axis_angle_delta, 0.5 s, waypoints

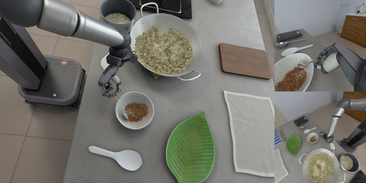R 534 -338 96, 44 -60 -66, -83 -56 -5, 0, tips 15 32 90, 16 42 91, 5 38 53, -8 37 47. Camera 548 -543 682, 11 37 -92, 98 9 15

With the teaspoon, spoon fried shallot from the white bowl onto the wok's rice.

position: 4.1 3.3 -1.7; rotation: 0.51 -0.77 -0.38 15.4; thumb: 0.4 1.4 -0.8; index: 0.3 -1.4 -1.2; middle: 0.0 0.0 0.0; ring: 0.0 0.0 0.0
